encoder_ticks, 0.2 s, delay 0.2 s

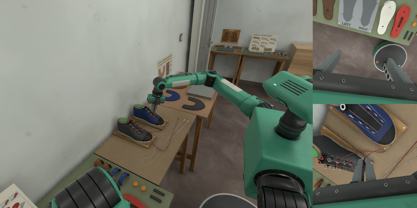R joints 103 38 -96 83 95 -81 94, 713 -218 179, 20 8 -98, -73 -65 -20, 6. L joints 165 70 -139 95 112 -112 19, 456 533 367, 0 0 -100, 0 -100 0, 110. Torso joints 535. Base. Camera 314 599 817, 35 -76 -54, -91 -41 -2
3214,2480,953,2990,3126,1124,3114,6,3925,2849,466,3124,3328,776,2259,110,535,0,0,2048

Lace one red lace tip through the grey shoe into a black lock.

3221,2383,904,2954,2943,1210,3502,0,3925,2849,466,3123,3328,775,2259,110,535,0,0,2048
